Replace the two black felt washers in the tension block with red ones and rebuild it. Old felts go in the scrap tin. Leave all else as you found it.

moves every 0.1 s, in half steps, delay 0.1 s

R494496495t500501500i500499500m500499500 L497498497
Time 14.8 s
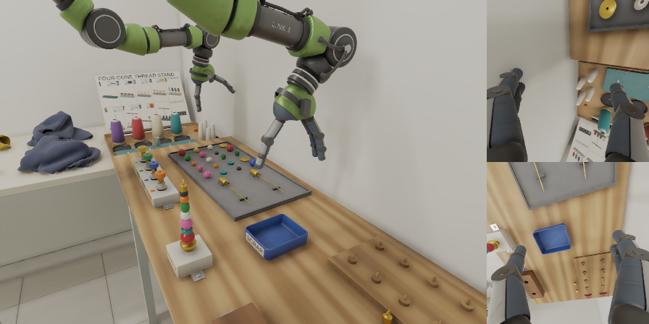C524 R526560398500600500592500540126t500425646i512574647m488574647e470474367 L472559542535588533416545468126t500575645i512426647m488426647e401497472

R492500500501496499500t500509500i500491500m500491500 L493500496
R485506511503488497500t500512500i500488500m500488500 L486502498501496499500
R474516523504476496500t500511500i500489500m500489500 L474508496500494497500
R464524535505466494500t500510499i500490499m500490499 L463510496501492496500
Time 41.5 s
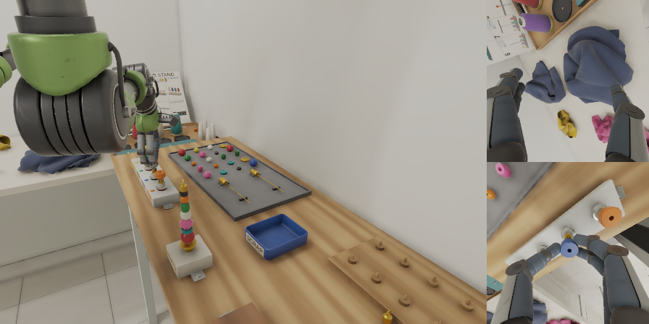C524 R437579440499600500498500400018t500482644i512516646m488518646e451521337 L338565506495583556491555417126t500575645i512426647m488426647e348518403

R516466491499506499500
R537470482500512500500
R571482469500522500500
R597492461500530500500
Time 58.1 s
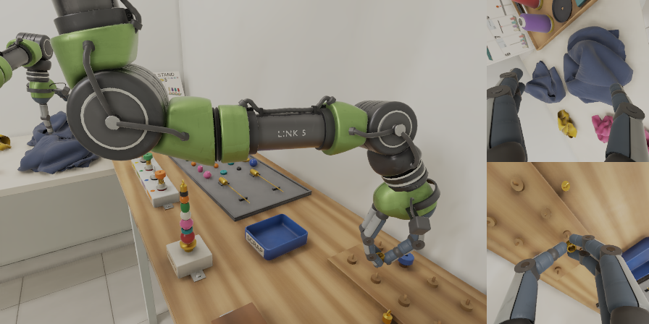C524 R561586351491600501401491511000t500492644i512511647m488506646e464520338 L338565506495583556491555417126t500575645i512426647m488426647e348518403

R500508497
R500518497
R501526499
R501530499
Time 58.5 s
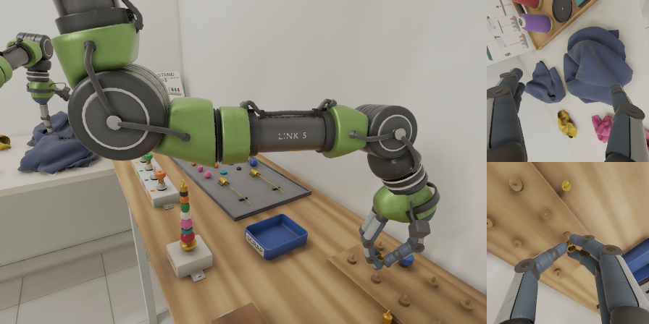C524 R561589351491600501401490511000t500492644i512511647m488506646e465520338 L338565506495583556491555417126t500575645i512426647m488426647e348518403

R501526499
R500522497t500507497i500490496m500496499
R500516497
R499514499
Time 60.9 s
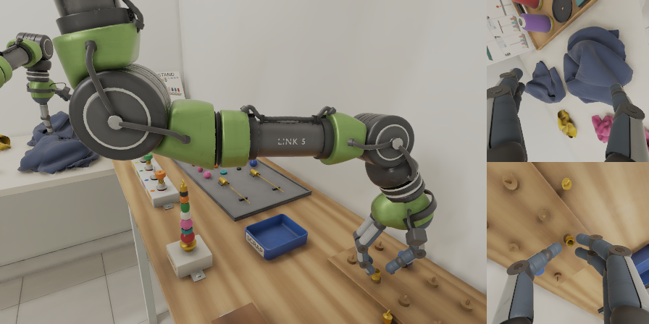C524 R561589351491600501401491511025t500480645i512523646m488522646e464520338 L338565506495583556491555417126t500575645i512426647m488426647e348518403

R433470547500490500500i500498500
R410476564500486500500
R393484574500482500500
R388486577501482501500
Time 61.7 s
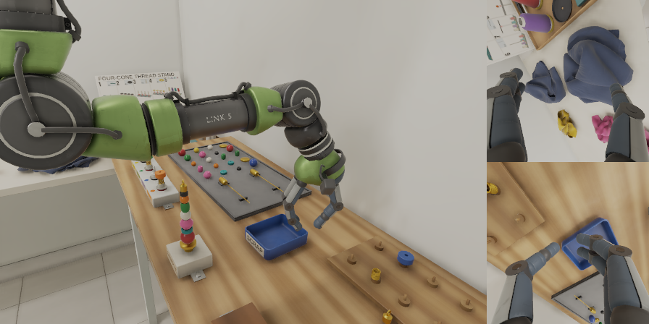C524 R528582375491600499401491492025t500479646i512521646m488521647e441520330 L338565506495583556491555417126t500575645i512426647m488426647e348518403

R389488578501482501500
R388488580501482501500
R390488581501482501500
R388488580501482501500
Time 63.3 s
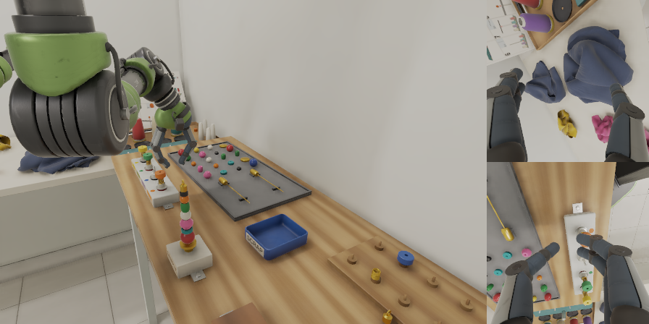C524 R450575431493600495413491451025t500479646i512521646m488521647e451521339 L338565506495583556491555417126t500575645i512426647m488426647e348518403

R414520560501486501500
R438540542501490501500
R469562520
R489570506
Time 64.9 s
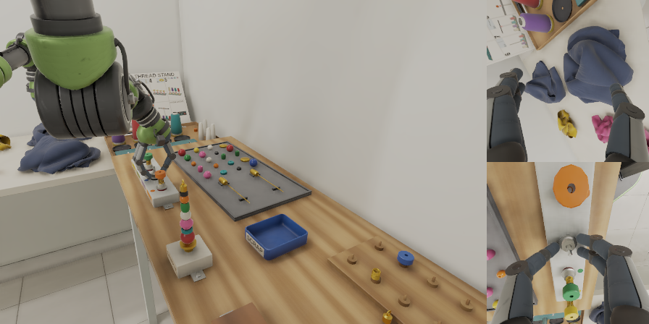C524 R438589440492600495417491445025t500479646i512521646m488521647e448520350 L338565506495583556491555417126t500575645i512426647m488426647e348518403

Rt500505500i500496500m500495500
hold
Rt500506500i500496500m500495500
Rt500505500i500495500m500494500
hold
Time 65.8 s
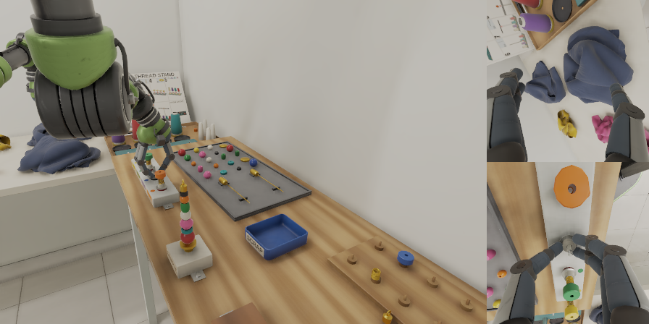C524 R438589440492600495417491445012t500485645i512515646m488514646e448520350 L338565506495583556491555417126t500575645i512426647m488426647e348518403

Rt500510496i500494498
R500496497
R500490497
R500478497
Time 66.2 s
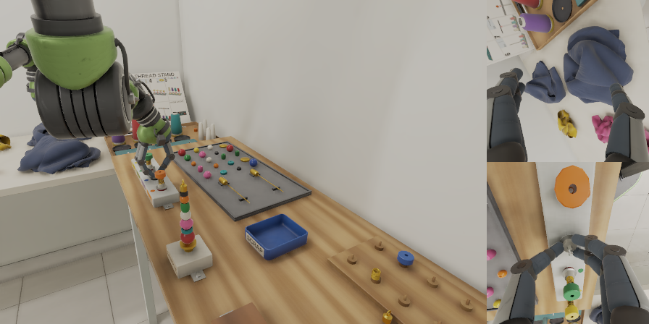C524 R438589440492600495417491445011t500486645i512514646m488513646e448520350 L338565506495583556491555417126t500575645i512426647m488426647e348518403

R500466497
R500450497
R500434497
R510430492500502500500
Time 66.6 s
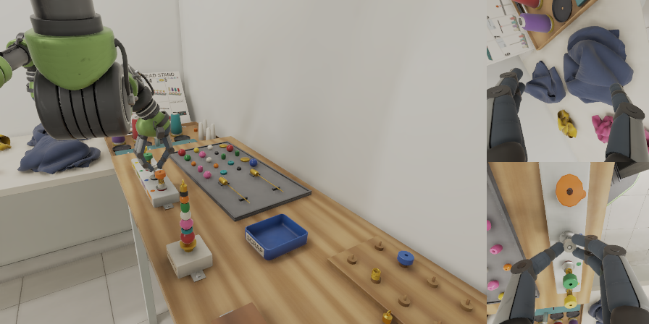C524 R438581440492600495417491445010t500487645i512514646m488514647e448520349 L338565506495583556491555417126t500575645i512426647m488426647e348518403

R529438483500504500500
R558458469500508500500
R588480453500510500500
R610496443500514500500t500508497m500492497
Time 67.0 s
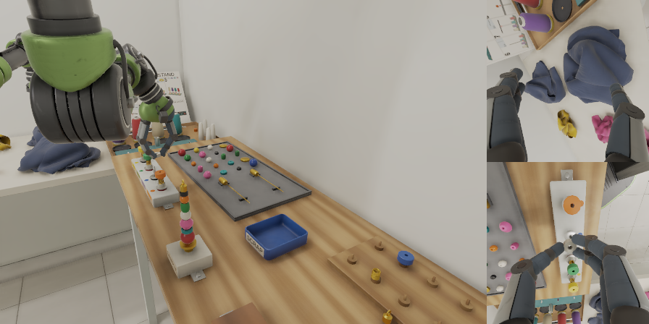C524 R446573436492600496415491448010t500487645i512514646m488514647e450520344 L338565506495583556491555417126t500575645i512426647m488426647e348518403

R621506434500516500500
R624508434499516499500
R624508434499516499500
R623506435499516499500
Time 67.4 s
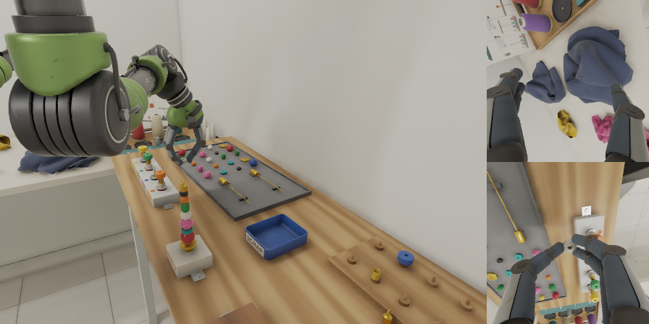C524 R467574425491600496411490456010t500487645i512514646m488514647e451521334 L338565506495583556491555417126t500575645i512426647m488426647e348518403

R623506435501516499500
R623506435501516499500
R624508434500516497500
R625506435499516499500
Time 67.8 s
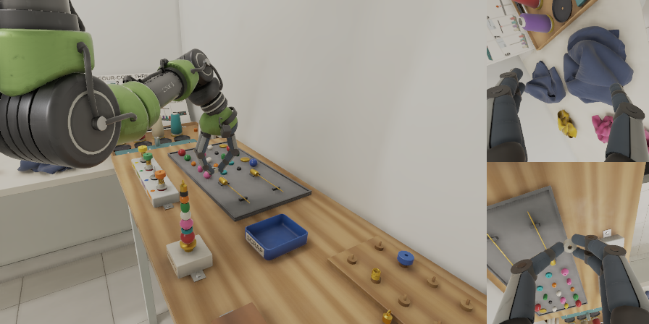C524 R489575414491600497407490465010t500487645i512514646m488514647e448520328 L338565506495583556491555417126t500575645i512426647m488426647e348518403

R625508435499516499500
R625508435500516497500
R625508435500518497500
R625506435500518497500
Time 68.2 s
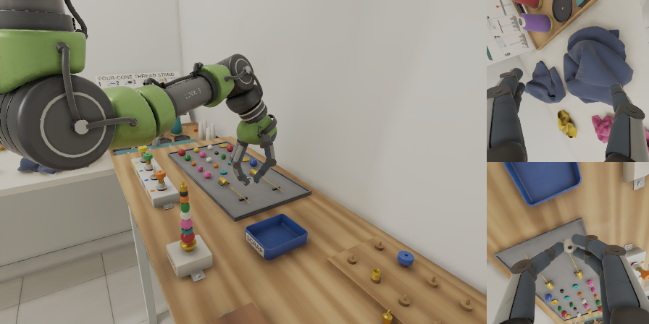C524 R510577403491600498404490475010t500487645i512514646m488514647e447520331 L338565506495583556491555417126t500575645i512426647m488426647e348518403

R625506435499516499500
R625506435499516499500
R624506437499516499500
R624506437500516497500
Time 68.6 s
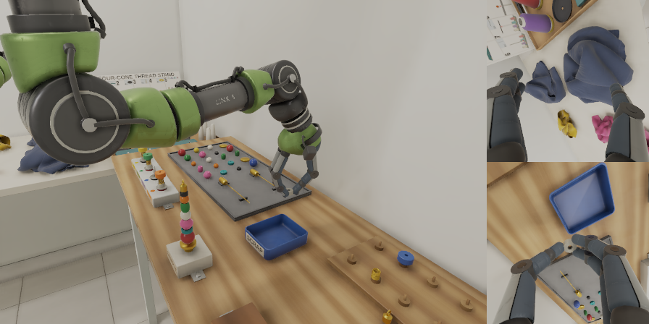C524 R532578393490600499402490485010t500487645i512514646m488514647e453521337 L338565506495583556491555417126t500575645i512426647m488426647e348518403

R623506435500516497500
R624506434500516497500
R624506434499516499500
R618510437500516500500t500507498
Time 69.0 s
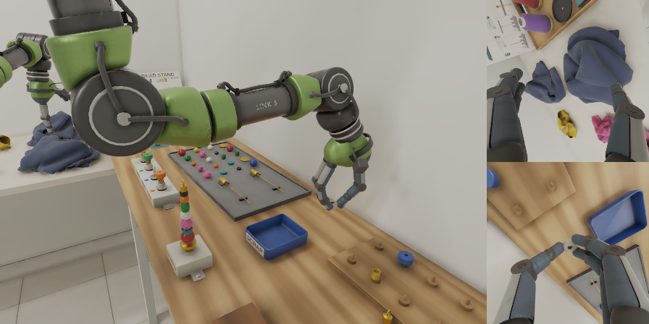C524 R554579382491600500401491494010t500487645i512514646m488514647e464520342 L338565506495583556491555417126t500575645i512426647m488426647e348518403

R610518443500514500500
R587526454499512499500
R555532469
R525528485500504497500
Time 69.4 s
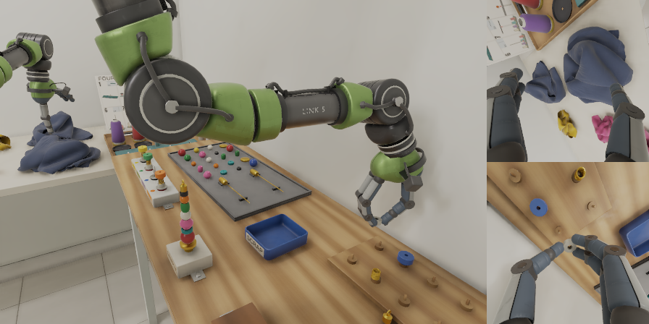C524 R570584373490599500401490502011t500486645i512514646m488514646e477516345 L338565506495583556491555417126t500575645i512426647m488426647e348518403

hold
hold
R499500499
hold
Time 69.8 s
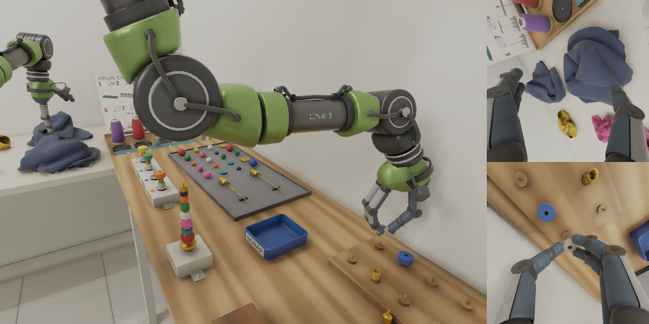C524 R571586373491600500400491502011t500486645i512514646m488514646e478516345 L338565506495583556491555417126t500575645i512426647m488426647e348518403

hold
R499508499
R499518499
R500528497
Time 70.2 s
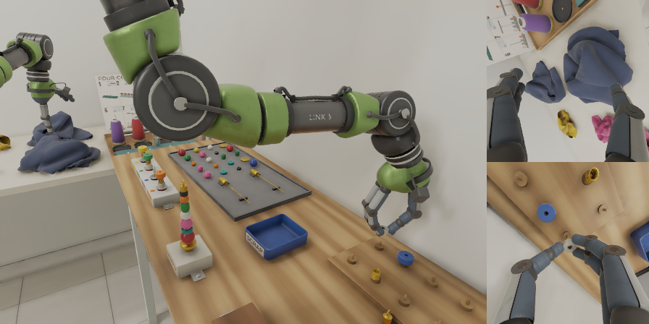C524 R571588373491600500400491502011t500486645i512514646m488514646e478516345 L338565506495583556491555417126t500575645i512426647m488426647e348518403

R501532499
R500530497
R499524499
R499518499
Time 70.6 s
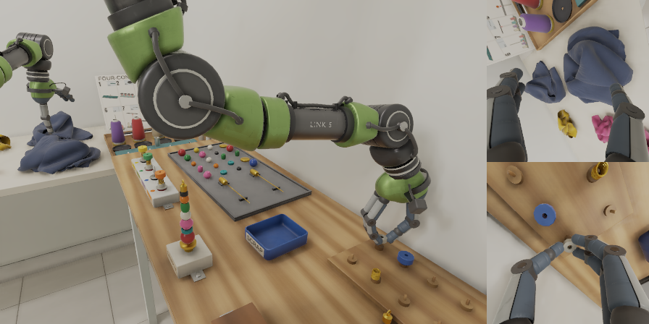C524 R572593373491600500400491502011t500486645i512514646m488514646e480516346 L338565506495583556491555417126t500575645i512426647m488426647e348518403

R499512499
R499508499
hold
hold
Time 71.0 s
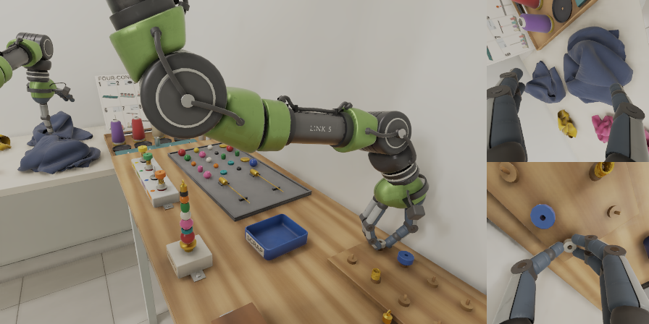C524 R572595373491600500400491502011t500486645i512514646m488514646e480516346 L338565506495583556491555417126t500575645i512426647m488426647e348518403

hold
hold
hold
R496498499
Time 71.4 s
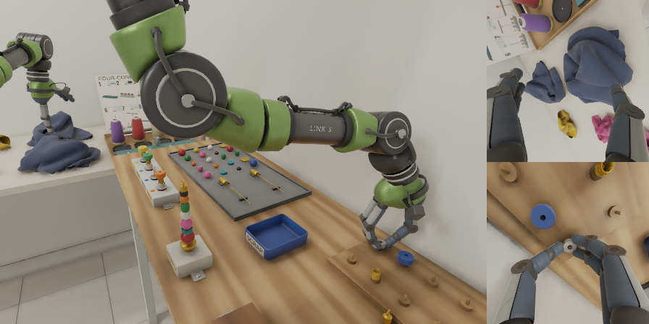C524 R572595373491600500400491502011t500486645i512514646m488514646e480516346 L338565506495583556491555417126t500575645i512426647m488426647e348518403

hold
hold
hold
R499500499t500506498i500496499m500494498
Rt500502499i500499499m500498499
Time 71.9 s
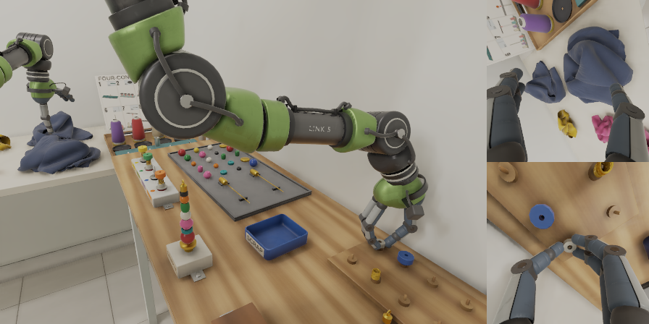C524 R571595373491600500400491502011t500486645i512514646m488514646e480516346 L338565506495583556491555417126t500575645i512426647m488426647e348518403

Rt500499500i500501500m500501500
R499498499t500498500i500502500m500502500
R499492499t500497500i500503500m500503500
R499484499t500496500i500504500m500504500
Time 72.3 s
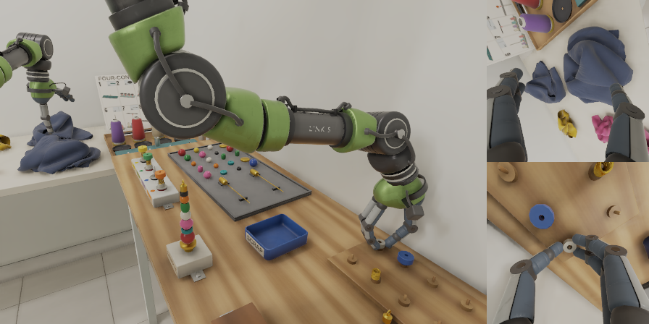C524 R571595373491600500400491502014t500484645i512516646m488515647e480516346 L338565506495583556491555417126t500575645i512426647m488426647e348518403

R499474499t500490500i500511500m500510500
R494468500t500491500i500508500
R481464507500498500500
R459464519500494500500
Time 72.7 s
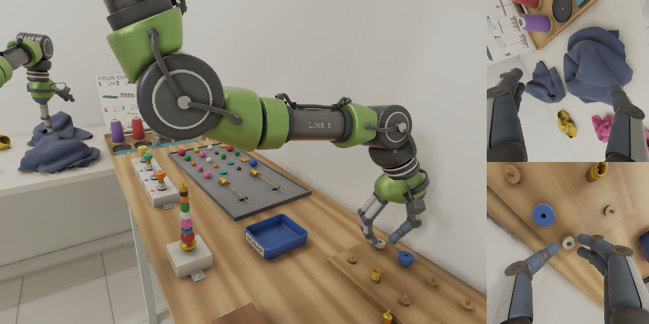C524 R571591373491600500400491502032t500475646i512524646m488524647e478516345 L338565506495583556491555417126t500575645i512426647m488426647e348518403

R428470535500490500500i500501501
R401476548500488500500
R384482554501486499500
R378484558501484499500
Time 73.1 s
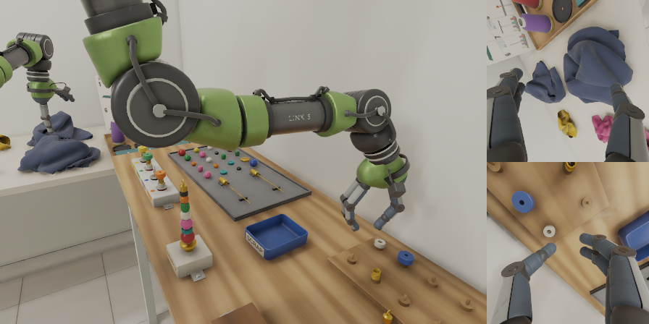C524 R559586379491600500400491497035t500474646i512526647m488526647e465519343 L338565506495583556491555417126t500575645i512426647m488426647e348518403

R377486559501484499500
R379488560500484500500
R379488560500484500500
R380488559500484500500
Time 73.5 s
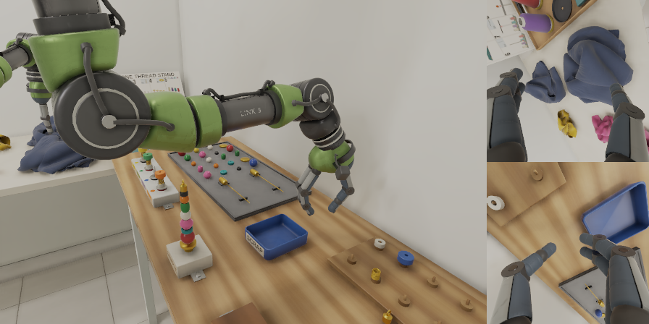C524 R537583390493600499401493487035t500474646i512526647m488526647e453521337 L338565506495583556491555417126t500575645i512426647m488426647e348518403

R378486558501484499500
R378486558501484499500
R377486559503484500500
R379486560501484501500
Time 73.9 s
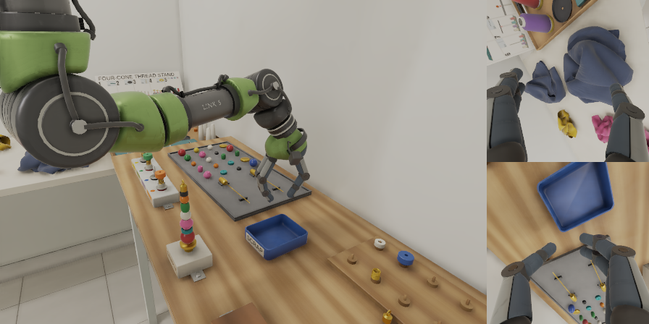C524 R516581400495600498403495477035t500474646i512526647m488526647e447520330 L338565506495583556491555417126t500575645i512426647m488426647e348518403

R379486560501484501500
R380488559500484500500
R380488559501484499500
R379486560503484500500
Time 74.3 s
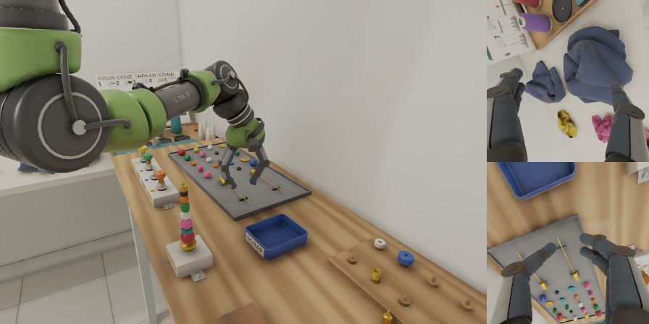C524 R495579411496600498405495468035t500474646i512526647m488526647e448520327 L338565506495583556491555417126t500575645i512426647m488426647e348518403

R379486560503484500500
R379486560501484501500
R379488560501484501500
R379490560501484501500
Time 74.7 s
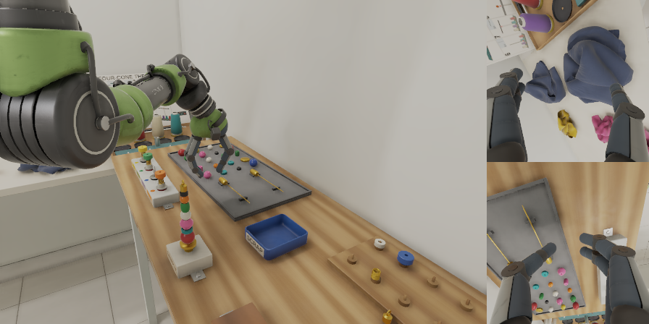C524 R474577421497600498409497459035t500474646i512526647m488526647e451520330 L338565506495583556491555417126t500575645i512426647m488426647e348518403

R379490560501484501500
R379492560500484500500
R380494559500486500500
R388502556500486500500
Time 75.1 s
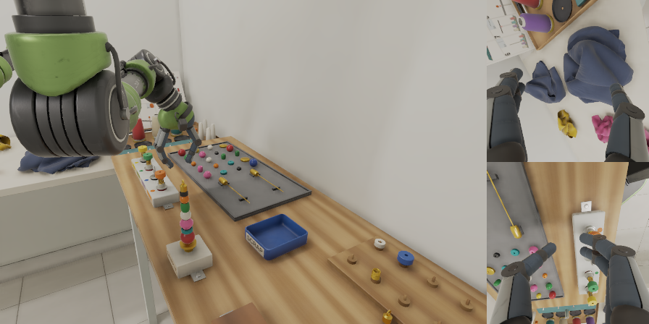C524 R453575432498600498413498450035t500474646i512526647m488526647e450521340 L338565506495583556491555417126t500575645i512426647m488426647e348518403

R412522542501488501500
R441544527501492501500
R470564513
R489572503
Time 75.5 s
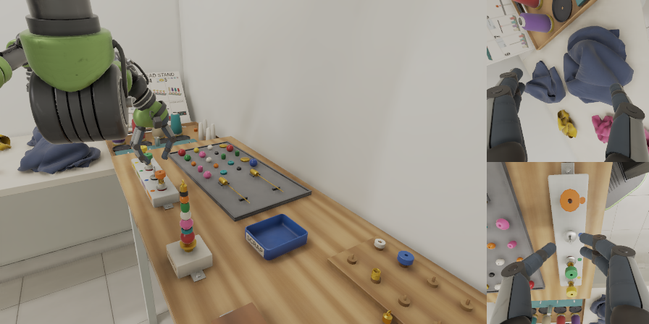C524 R438580440499600498417498445035t500474646i512526647m488526647e448520348 L338566506495583556491555417126t500575645i512426647m488426647e348518403

R500560497
R503540497
R501518499
hold
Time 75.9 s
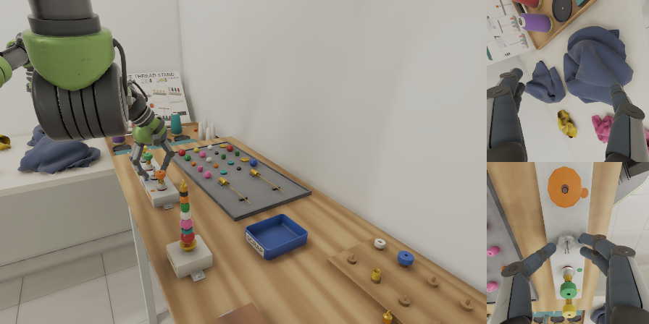C524 R437590440498600499417498445035t500474646i512526647m488526647e447520349 L338565506495583556491555417126t500575645i512426647m488426647e348518403

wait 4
R503500497
hold
R503500497
hold
hold
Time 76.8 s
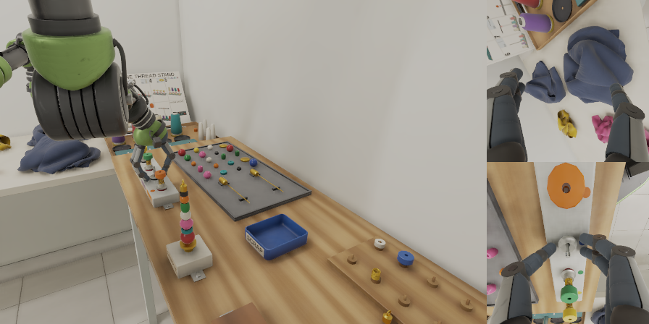C524 R437590440498600499417498445035t500474646i512526647m488526647e447520349 L338565506495583556491555417126t500575645i512426647m488426647e348518403

Rt500508500i500491500m500492500
Rt500512500i500487500m500488500
Rt500512500i500488500m500488500
Rt500502499i500498499m500498499
Rt500503498i500499498m500500499
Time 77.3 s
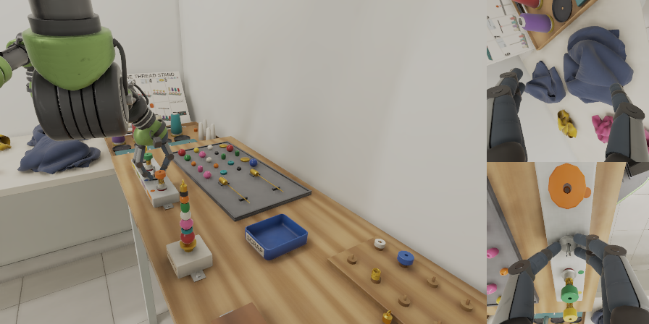C524 R437590440498600499417498445018t500481646i512517647m488516646e447520349 L338565506495583556491555417126t500575645i512426647m488426647e348518403

Rt500506497i500495498m500498499
Rt500508498i500493499m500495499
Ri500494499
R501496496t500506499i500495499m500496499
R501490496t500505499i500495499m500496499
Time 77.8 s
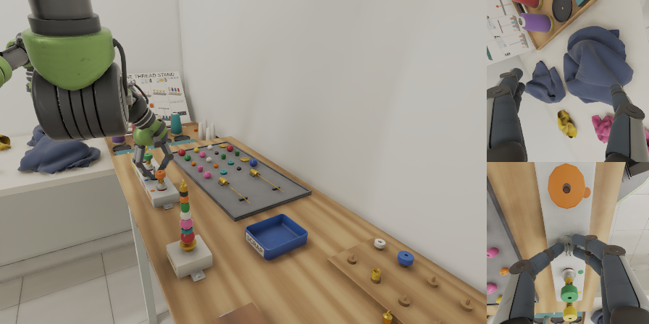C524 R437590440498600499417498445011t500486644i512514646m488514646e447520349 L338565506495583556491555417126t500575645i512426647m488426647e348518403

R501478499t500507498i500494498m500495498
R501464499
R501446499t500508497i500493497m500494498
R501430496t500509497i500492497m500493498
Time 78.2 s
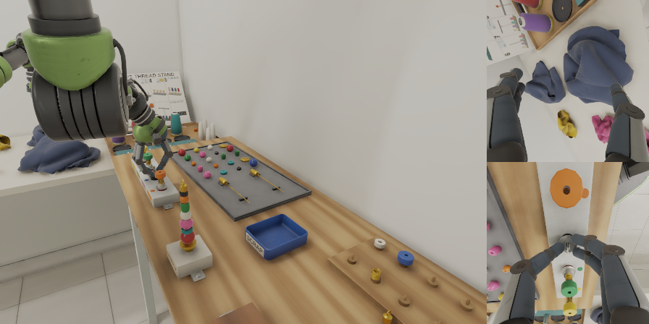C524 R437586440498600499417498445011t500486645i512514647m488514646e448520348 L338565506495583556491555417126t500575645i512426647m488426647e348518403

R508428491t500510496
R523438483500502500500t500511495i500491496m500492497
R548460468500506500500i500490496m500491497
R575480449500512500500t500512495i500489496
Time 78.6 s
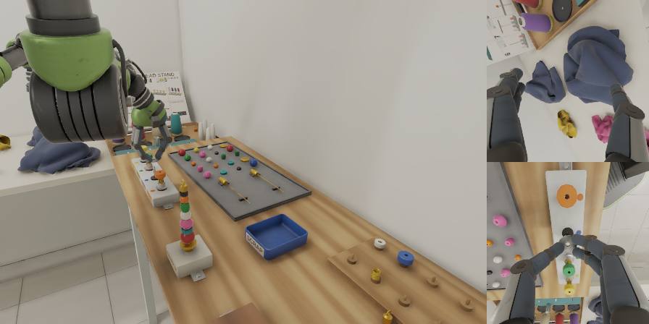C524 R439575438498600499416498445011t500486645i512514647m488514646e449520345 L338565506495583556491555417126t500575645i512426647m488426647e348518403

R594496434500514500500t500513494m500490496
R605504428500516500500i500488495
R608506425500516500500
R609506423500518497500
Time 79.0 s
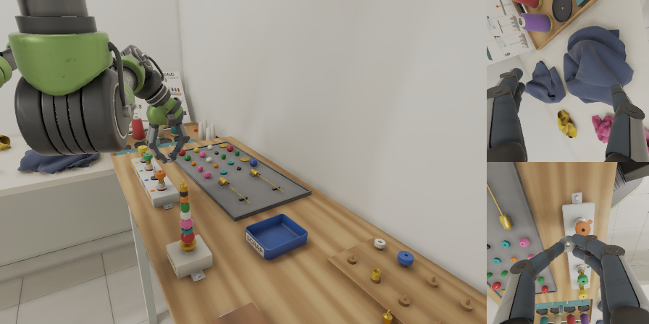C524 R456574428497600499412497452011t500486644i512514647m488514646e451521332 L338565506495583556491555417126t500575645i512426647m488426647e348518403

R608506425500516497500
R608508425500516497500
R608508425499516499500
R608508425500516500500
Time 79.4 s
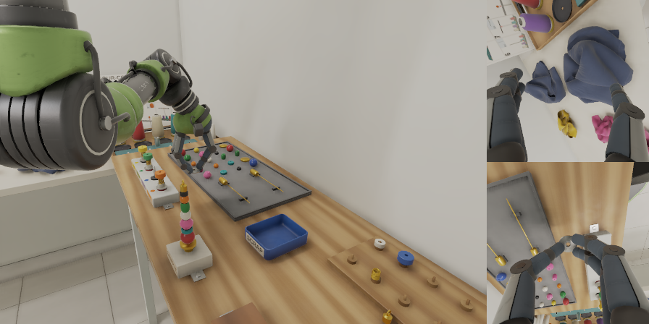C524 R475575415498600499408498461011t500486644i512514647m488514646e449520322 L338565506495583556491555417126t500575645i512426647m488426647e348518403

R609506426500516500500
R609506426500516497500
R609506426500518497500
R609508426500518497500
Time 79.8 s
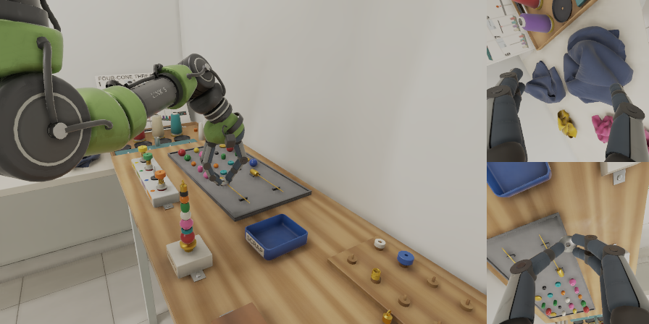C524 R494576403497600500404497471011t500486644i512514647m488514646e443519319 L338565506495583556491555417126t500575645i512426647m488426647e348518403

R609508426500516497500
R608508425499516499500
R609506426499516499500
R609506426499516499500
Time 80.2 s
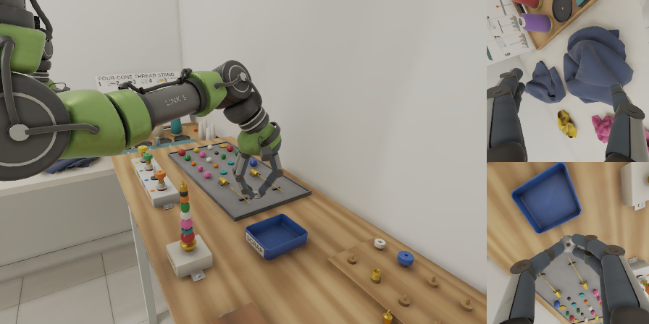C524 R512578390497600500402497481011t500486644i512514647m488514646e439519323 L338565506495583556491555417126t500575645i512426647m488426647e348518403

R609506426500516497500
R609508426500516497500
R609506426500516497500
R609506426499518499500
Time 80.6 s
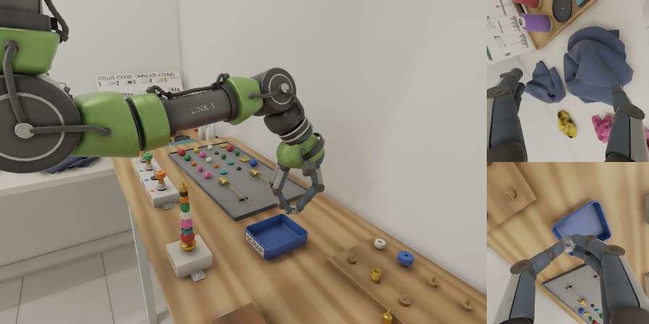C524 R531579377497600500400498490011t500486644i512514647m488514646e443520331 L338565506495583556491555417126t500575645i512426647m488426647e348518403

R604512429499516499500
R596520435499514499500
R572528449499510499500
R545532468500508500500
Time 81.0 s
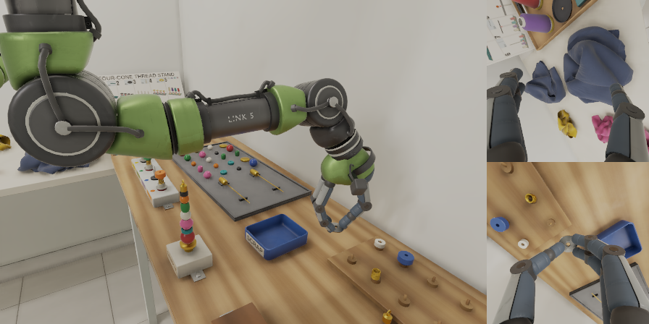C524 R549582366498600500400498500011t500486644i512514647m488514646e453521337 L338565506495583556491555417126t500575645i512426647m488426647e348518403

R519528485
hold
hold
hold
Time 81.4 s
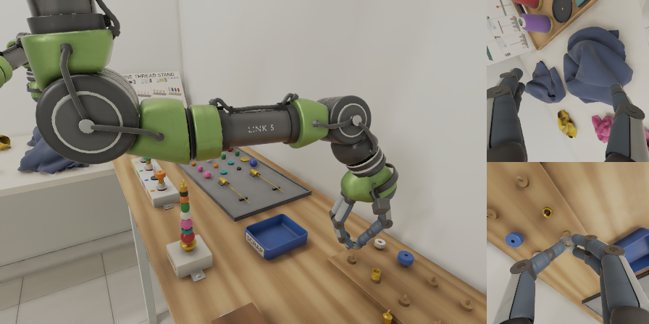C524 R553586363497600500400497503011t500486644i512514647m488514646e455521337 L338565506495583556491555417126t500575645i512426647m488426647e348518403

hold
hold
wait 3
R499508499
R499518499
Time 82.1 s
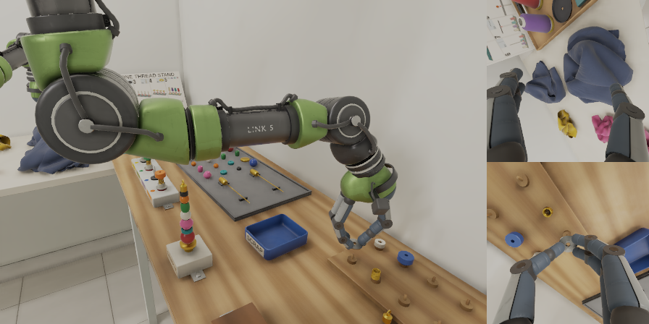C524 R553586363497600500400497502011t500487644i512514647m488514646e455521337 L338565506495583556491555417126t500575645i512426647m488426647e348518403

R500526497
R500530497
R501526499
R500522497
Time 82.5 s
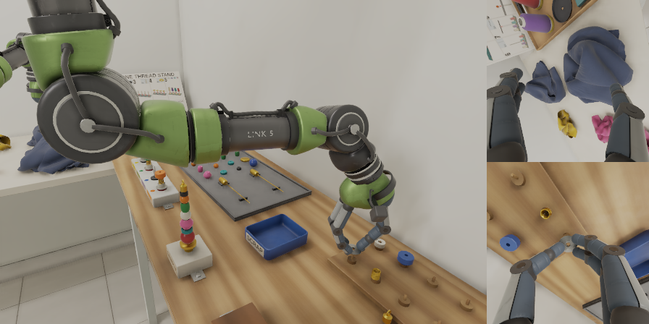C524 R553591363497600500400497502011t500487644i512514647m488514646e456521338 L338565506495583556491555417126t500575645i512426647m488426647e348518403

R500516497
R499514499
R499508499
hold
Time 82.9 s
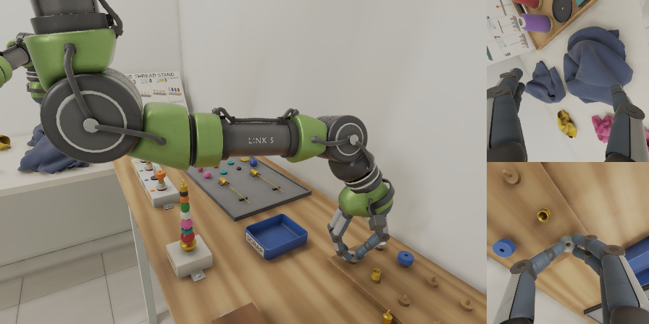C524 R553594363497600500400497502010t500487644i512514647m488514646e457520338 L338565506495583556491555417126t500575645i512426647m488426647e348518403

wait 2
R499500499t500511495i500490496m500491496
Rt500502498i500498498m500498498
Rt500493501i500506500m500507500
Rt500489501i500510500m500510500
